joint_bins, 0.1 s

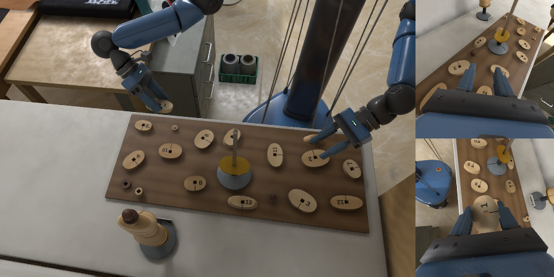R joints 42 31 60 40 -111 34, 510 -419 160, 14 68 -72, 89 22 39, 55. L joints -2 -13 107 45 -56 122, 483 71 148, 58 -60 -55, -73 -68 -2, 41. Torso joints 803. Base. Camera 923 -29 891, -42 -24 -88, -39 92 -6

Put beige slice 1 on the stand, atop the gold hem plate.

128 129 126 128 129 127 123 128 129 127 128 128 128 111 128 126 139 121
